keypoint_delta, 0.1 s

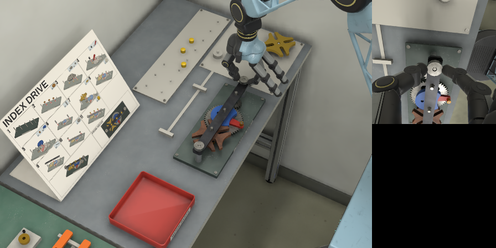R 185 1285 1236, 3 100 -1, 90 -3 -44, 25, tips 0 -24 176, 30 124 157, 0 24 178, -30 125 157. Base. Camera 1371, 0 78 63, 100 0 0

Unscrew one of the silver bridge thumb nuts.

R502500499509500486486501519t500506497i500495504m500489496r500495505 B500500500
